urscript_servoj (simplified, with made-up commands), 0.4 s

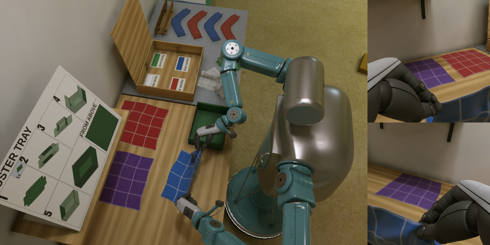R joints 107 13 -108 126 30 -72 142, 423 93 166, 9 55 -83, 99 -1 10, 0, tips 15 43 125, 21 51 125, 6 49 126. L joints 31 105 -47 127 135 -9 -3, 424 306 166, 7 -63 -77, -100 1 -10, 0, tips 11 -46 123, 21 -44 123, 3 -49 126. Torso joints 251. Base. Camera 358 618 1256, 13 -50 -85, -97 -25 0
right: servoj([1.8675, 0.2192, -1.8926, 2.2051, 0.5180, -1.2588, 2.4788])
right: rq_move(255)
right: set_thumb([0.015, 0.043, 0.125])
right: set_index([0.021, 0.051, 0.125])
right: set_middle([0.006, 0.049, 0.126])
left: servoj([0.5448, 1.8280, -0.8144, 2.2199, 2.3478, -0.1599, -0.0582])
left: rq_move(255)
left: set_thumb([0.011, -0.046, 0.123])
left: set_index([0.021, -0.044, 0.123])
left: set_middle([0.003, -0.049, 0.126])
set_torso([0.251])
set_base([0.000, 0.000, 0.0000])

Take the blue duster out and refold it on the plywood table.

right: servoj([1.7523, 0.2141, -1.8702, 2.2676, 0.4428, -1.3563, 2.4953])
right: set_thumb([0.019, 0.073, 0.111])
right: set_index([0.019, 0.033, 0.116])
right: set_middle([0.005, 0.039, 0.120])
left: servoj([0.7771, 1.8450, -1.1119, 2.2610, 2.4587, -0.1708, -0.2228])
left: set_thumb([0.018, -0.071, 0.111])
left: set_index([0.019, -0.029, 0.116])
left: set_middle([0.005, -0.038, 0.120])
set_torso([0.252])
